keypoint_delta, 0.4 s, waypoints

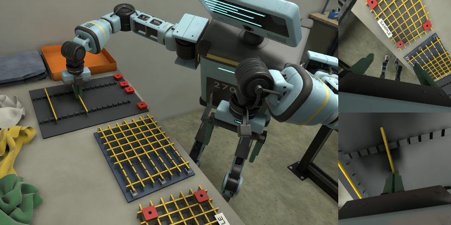R -333 691 970, -1 100 1, 86 1 51, 3. L 207 473 483, 0 100 0, -91 0 42, 110. Base. Camera 730, 6 61 79, 99 -10 0

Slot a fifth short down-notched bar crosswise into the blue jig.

R528458471504499499493499499 L500500500 B500500500
